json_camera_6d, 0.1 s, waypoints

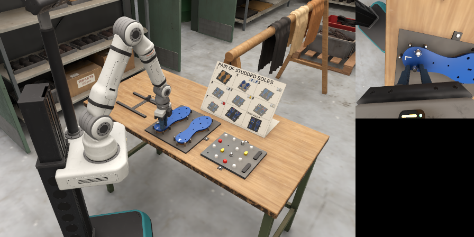R -75 37 1610, 0 80 60, 41 -55 73, 25. Base. Camera 1022, 0 -80 -59
{"arm": {"position": [-0.075, 0.037, 1.610], "rotation": [-0.913, -0.241, 0.330, 0.408, -0.548, 0.730], "gripper": 0.025}, "base": [0.000, 0.000, 0.000]}

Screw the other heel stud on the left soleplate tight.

{"arm": {"position": [-0.075, 0.037, 1.610], "rotation": [-0.996, -0.051, 0.073, 0.089, -0.597, 0.797], "gripper": 0.000}, "base": [0.000, 0.000, 0.000]}
